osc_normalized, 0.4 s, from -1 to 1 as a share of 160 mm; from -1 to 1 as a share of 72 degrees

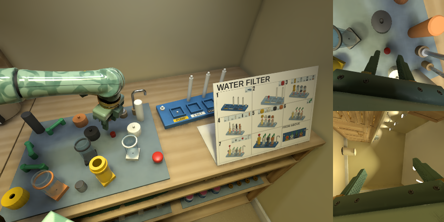R -191 -203 744, -79 54 29, 0 -47 88, 110. L 438 365 956, 1 28 -96, 100 -5 0, 40. Base. Camera 127 27 1425, 67 23 -71, 33 -94 0

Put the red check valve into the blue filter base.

[0.000, 0.000, 0.000, 0.000, 0.000, 0.000, -1.00, 0.003, 0.026, -0.165, 0.003, 0.002, -0.042, 0.27, 0.000, 0.000, 0.000]
